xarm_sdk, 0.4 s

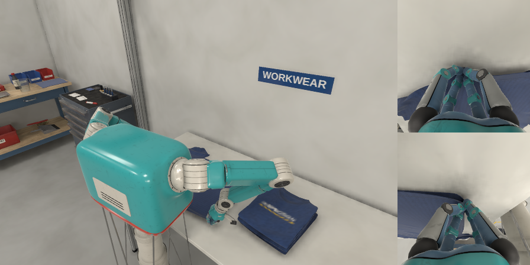R 241 -205 28, 1 39 -92, -70 66 27, 0, tips 0 -2 121, 8 0 128, 0 11 127, -6 0 127. L 424 430 35, 0 1 -100, 67 74 1, 1, tips 0 8 124, 10 0 124, 0 -6 126, -4 0 127. Base. Camera -490 -671 1014, 71 51 -48, 56 -83 -4
right.set_servo_cartesian([241.0, -205.1, 28.4, 163.8, 16.1, -138.0])
right.set_gripper_position(0)
right.move_thumb(0.0, -1.8, 121.2)
right.move_index(7.6, 0.0, 128.2)
right.move_middle(0.0, 10.8, 126.6)
right.move_ring(-5.8, 0.0, 127.2)
left.set_servo_cartesian([423.9, 430.4, 35.3, 179.4, -0.4, 137.7])
left.set_gripper_position(5)
left.move_thumb(0.0, 7.8, 123.9)
left.move_index(10.2, 0.0, 124.0)
left.move_middle(0.0, -6.3, 125.6)
left.move_ring(-4.3, 0.0, 127.1)
base.move(0.0, 0.0, 0.0)

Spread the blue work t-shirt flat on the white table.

right.set_servo_cartesian([241.0, -205.0, 28.2, 163.7, 16.1, -137.9])
right.move_thumb(0.0, 18.1, 105.8)
right.move_index(-35.3, 0.0, 93.5)
right.move_middle(0.0, -28.5, 92.6)
right.move_ring(33.8, 0.0, 94.0)
left.set_servo_cartesian([421.2, 429.8, 25.4, 179.4, -0.4, 137.7])
left.set_gripper_position(0)
left.move_thumb(0.0, -17.5, 105.6)
left.move_index(-24.6, 0.0, 95.9)
left.move_middle(0.0, 30.6, 92.7)
left.move_ring(35.6, 0.0, 93.4)
